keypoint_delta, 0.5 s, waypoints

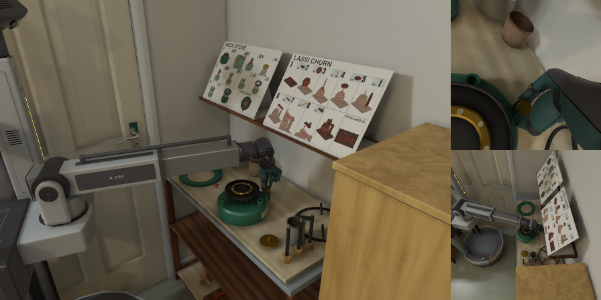R 151 754 1195, -8 99 -15, 47 17 87, 23, tips 15 25 122, 24 61 123, 7 65 123, -8 28 68, -16 30 59. Base. Camera 845, -1 43 90, 100 3 0

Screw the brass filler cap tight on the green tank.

R508500492485502534489497492t502514496i499493499m500491497r500501496l500501498 B500500500
